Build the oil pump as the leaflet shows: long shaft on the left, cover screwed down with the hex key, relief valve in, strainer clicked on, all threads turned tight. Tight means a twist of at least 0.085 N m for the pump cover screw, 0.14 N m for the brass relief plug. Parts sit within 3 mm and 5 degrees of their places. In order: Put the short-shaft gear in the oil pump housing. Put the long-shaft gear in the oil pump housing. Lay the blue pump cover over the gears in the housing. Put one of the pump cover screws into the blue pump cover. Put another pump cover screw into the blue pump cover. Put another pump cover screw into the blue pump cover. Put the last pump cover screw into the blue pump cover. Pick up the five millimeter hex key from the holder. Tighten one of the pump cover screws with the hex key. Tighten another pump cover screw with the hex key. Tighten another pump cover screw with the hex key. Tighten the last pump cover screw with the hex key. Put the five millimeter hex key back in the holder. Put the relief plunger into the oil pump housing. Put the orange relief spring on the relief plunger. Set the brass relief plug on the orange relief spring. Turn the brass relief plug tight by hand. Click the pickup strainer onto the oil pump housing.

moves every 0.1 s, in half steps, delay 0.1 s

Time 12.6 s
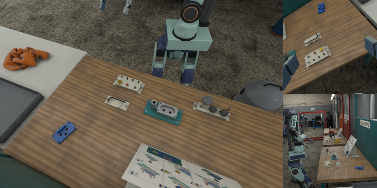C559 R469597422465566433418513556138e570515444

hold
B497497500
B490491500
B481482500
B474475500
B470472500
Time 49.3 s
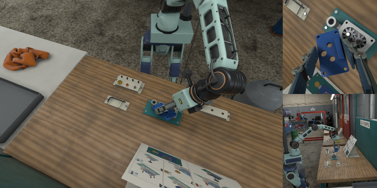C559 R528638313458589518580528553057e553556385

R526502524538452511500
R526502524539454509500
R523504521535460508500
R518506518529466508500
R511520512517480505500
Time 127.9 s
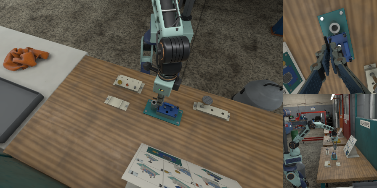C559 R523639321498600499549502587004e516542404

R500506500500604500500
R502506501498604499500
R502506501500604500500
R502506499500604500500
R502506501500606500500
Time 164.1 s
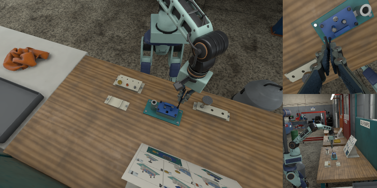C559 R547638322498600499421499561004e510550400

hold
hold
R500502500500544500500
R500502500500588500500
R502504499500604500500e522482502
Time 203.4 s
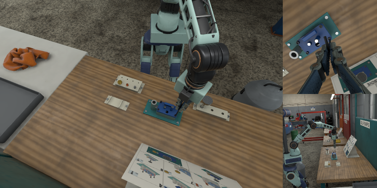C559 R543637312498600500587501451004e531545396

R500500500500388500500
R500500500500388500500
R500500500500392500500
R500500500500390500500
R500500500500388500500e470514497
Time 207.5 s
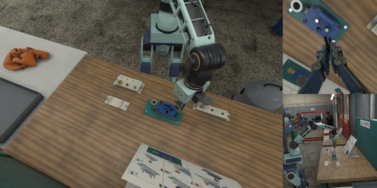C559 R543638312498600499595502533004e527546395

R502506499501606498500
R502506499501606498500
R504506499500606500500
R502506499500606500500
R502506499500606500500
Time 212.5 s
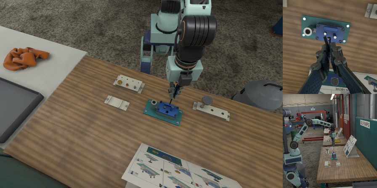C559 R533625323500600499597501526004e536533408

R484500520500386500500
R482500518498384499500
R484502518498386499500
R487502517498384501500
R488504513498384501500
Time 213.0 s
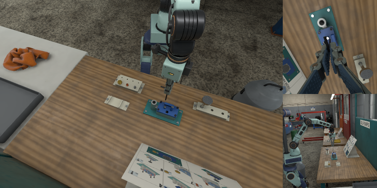C559 R529625327500600499533501594004e530531412

R490506512500386500500
R493508508500384500500
R494508505498384501500
R497508503498384501500
R499510502498390499500
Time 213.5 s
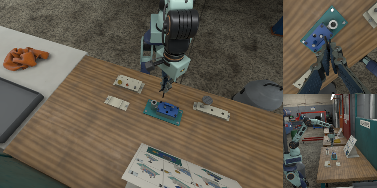C559 R527627330499600499423500564004e522532414

R500510500500414500500
R498508499500438500500
R500506500498452499500
R499508502500452500500e461518499
R500506500500458500500e432534497
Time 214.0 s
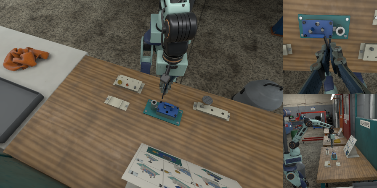C559 R527629330500600499400500506004e518534414

R498502499500478500500
R500498500498494499500
Re494504500
R500500500500500500500
hold
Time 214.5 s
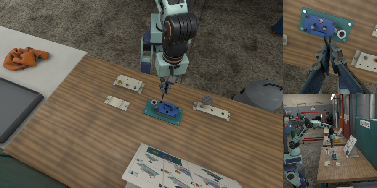C559 R527630330499600499401499486004e509538414

R500506500
R499524502e481516494
R497536503500498500500e471524492
R498530501e481516494
R500518500
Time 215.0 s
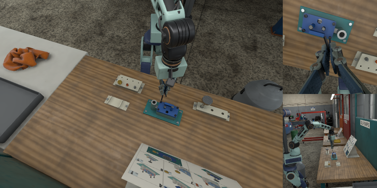C559 R526635330500600499401500485004e505542412

R500516500
R500514500
R500508500
hold
hold
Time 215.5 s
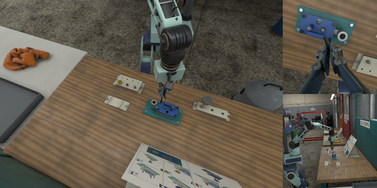C559 R526638331500600499401500485004e504542412

R498502499500544500500
R498504499502588501500
R499504502502606501500
R499504502502606501500
R499504502502606501500
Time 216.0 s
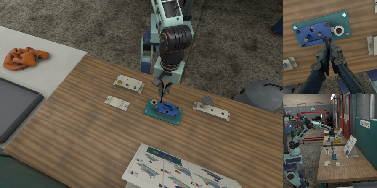C559 R526638331500600499416501554004e511538412

R500504500502604501500
R500504500502604499500
R499504502502606499500
R500504500502606501500e524492497
R502506501502606501500
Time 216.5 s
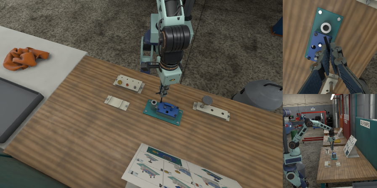C559 R526638331500600499499501600004e519534412

R500506500502606501500
R500506500502606499500
R502506501502604501500
R502506501502606501500
R502506501502606501500
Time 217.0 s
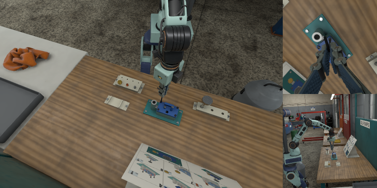C559 R526638331499600499583501556004e526532411

R500506500502606499500
R500506500502606499500
R501506498502606501500
R502506499502606501500
R501506498500606500500
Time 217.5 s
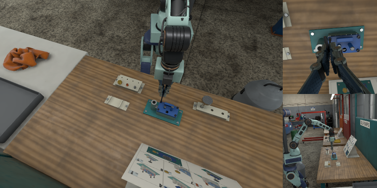C559 R527638331500600500595500470004e532532411

R501506498500604500500
R501508498502604501500e516500494
R501508498502606501500e516500494
R498508499500606500500e522500496
R498508499500606500500e524502497
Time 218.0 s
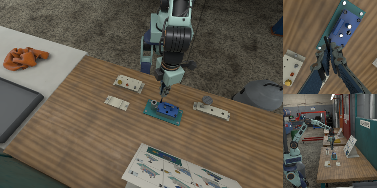C559 R527637331500600499518499402004e538531410

R499508498502606501500e524502495
R499508498502606501500e525502493
R498508499501608502500e524502495
R498508499501606502500
R498508499502606501500
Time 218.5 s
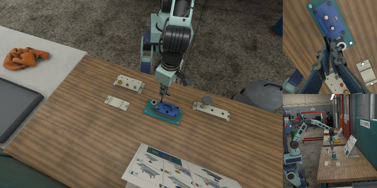C559 R527637331500600499434499425004e543531409

R496508499502604501500
R498508499501598502500
R498508499501562502500
R498508499501524502500
hold
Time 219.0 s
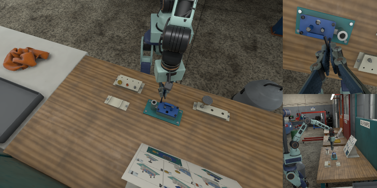C559 R527637331500600499400500491004e549532408

hold
R498498501499492502500
R498492501499478502500
R498490501499442502500
R498494499499408502500
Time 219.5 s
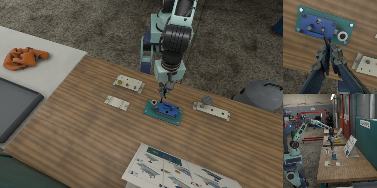C559 R526636331499600499404499471004e548531409

R501498498500392500500
R501500498500392500500
R500500500498390499500
R499500502498390499500
R500500500500388500500
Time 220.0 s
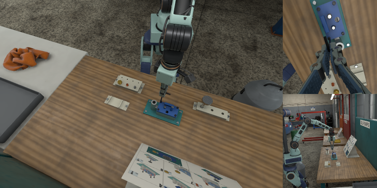C559 R526636331499600499475499403004e542531410

R500500500500388500500
R500500500500390500500
R500500500498392499500
R500500500498390499500e470502504
R500500500500390500500
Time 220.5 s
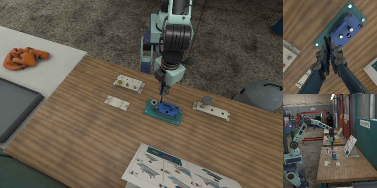C559 R526636331500600499572500430004e535531411

R500500500499390502500
R502500499498388499500
R500500500498388499500
R498500499498388499500
R500500500499390502500
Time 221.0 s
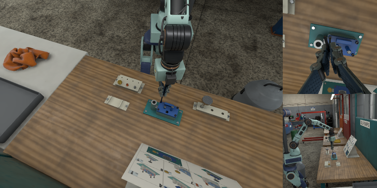C559 R526636330500600499596500528004e529532411

R500498500499392502500
R500500500498390499500
R499500502498388499500
R499500502498388501500
R500500500498390501500e466510501
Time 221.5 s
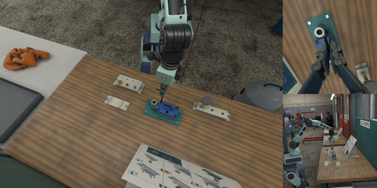C559 R526636331500600499524501597004e522533412

R500500500500390500500
R500500500500388500500
R500500500498388499500
R500500500498390501500
R500500500498390501500
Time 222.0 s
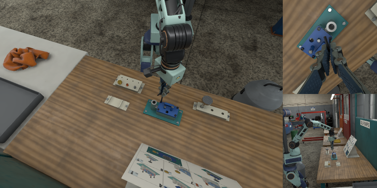C559 R526637331500600499436500577004e515536412

R500500500498390499500
R500500500498388499500
R500500500498396499500
R500502500500434500500
R500504500
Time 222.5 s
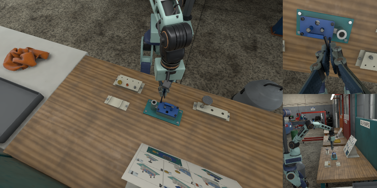C559 R526637331500600499401500487004e506541412

R500508500
R500512500
R500510500499500502500
hold
hold
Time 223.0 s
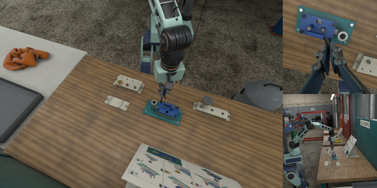C559 R526638331500600499401500485004e506541412

R498504499500500500500
R498504499500508500500
R498504499502544501500
R498504499502584501500
R500506500502602501500e527486500
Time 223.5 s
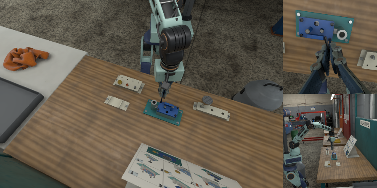C559 R526638330500600500400500507004e507541412

R499506502502606501500
R499506502502606501500
R500506500502608501500
R500506500502608501500
R500506500502608501500
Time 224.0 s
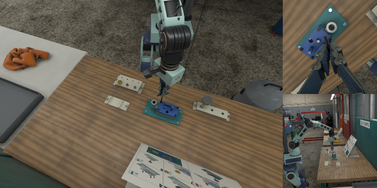C559 R526638331500600499451501587004e515536412

R500506500502606501500
R500506500502604499500
R500506500502606499500
R502508501502608501500
R502508501502606501500
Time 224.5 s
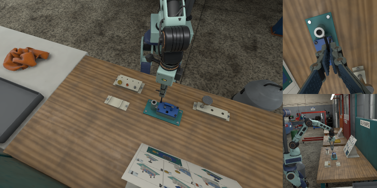C559 R526638331500600499555501583004e524533411

R502508501502606501500e520496497
R502508501502608499500
R500508500502608499500
R502508499500606500500
R502508499502606501500
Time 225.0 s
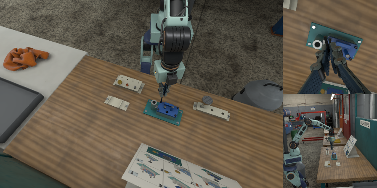C559 R527638331500600499600500500004e531532411

R501508498502608501500
R501508498501606498500
R501508498500604500500
R501508498500606500500
R501508498502608501500
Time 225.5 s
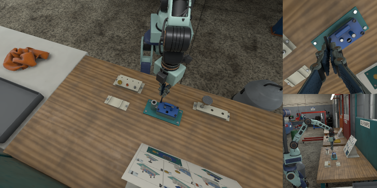C559 R527638331500600499562500422004e536531410

R499508498500606500500
R499508498500608500500
R499508498502606501500
R499508498502606501500e518502495
R498508499501606502500
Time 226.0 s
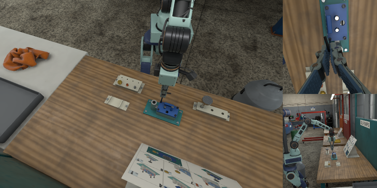C559 R527638331500600500469500405004e542532409

R498508499499608502500
R498510499502608501500
R498510499502606501500
R498510499501598502500
R498510499501562502500
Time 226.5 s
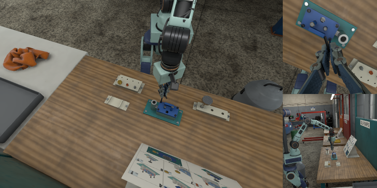C559 R527638331500600499402500481004e549532407

hold
hold
hold
R498500499499494502500
R498492499499480502500
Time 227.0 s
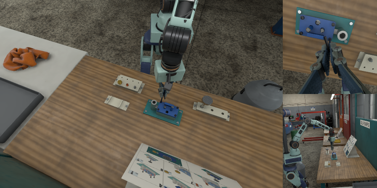C559 R527638331500600499400500491004e550533407

R498492499499444502500
R498494499500408500500
R498498499498394499500
R502500501498392499500
R502498501498390499500
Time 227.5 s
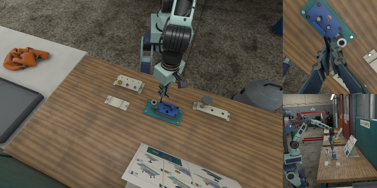C559 R526637331500600499431499428004e546532408

R500500500500390500500
R500500500500388500500
R500500500498390499500
R500500500498390499500
R500500500500392500500e472502504
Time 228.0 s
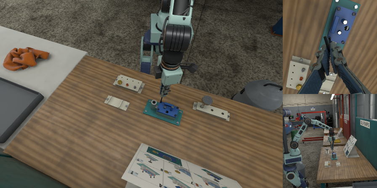C559 R526637331500600499528499404004e540531410

R500500500499390502500
R500500500498388499500
R500500500498390499500
R500500500500390500500
R500500500499388502500
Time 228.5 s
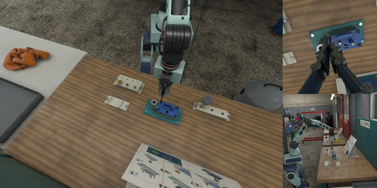C559 R526637331500600500599500486004e532532411

R500500500498390501500
R500500500498392499500
R500500500500390500500
R500500500500390500500
R502500501498390499500
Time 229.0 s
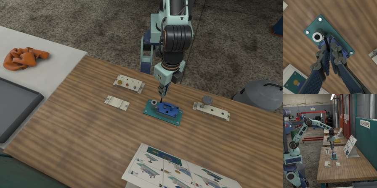C559 R526637330500600500570501572004e527532411

R500500500498390499500
R500500500498390501500e466508502
R500498500498390501500
R500500500498390499500
R500500500498390499500
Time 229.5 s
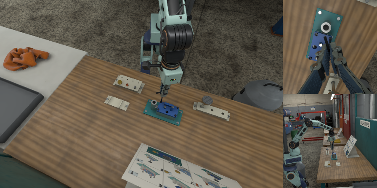C559 R526637331500600499463501593004e517535412

R500500500498390501500
R500500500499390502500
R500498500499388502500
R500500500498390499500
R499500502498396499500
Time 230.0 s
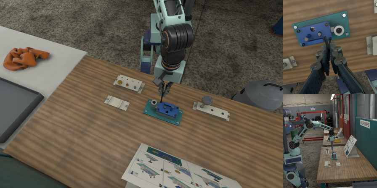C559 R526637330499600499403499525004e511538412

R499502502500436500500
R500504500500478500500
R501510498500496500500
R500514500
hold
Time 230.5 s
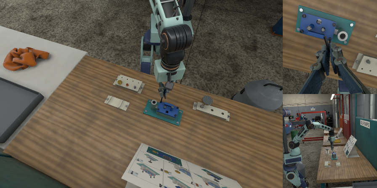C559 R527638331500600499401500485004e506541412

hold
R498504499502544501500
R498506499502588501500
R499506502502604501500
R499506502502606501500
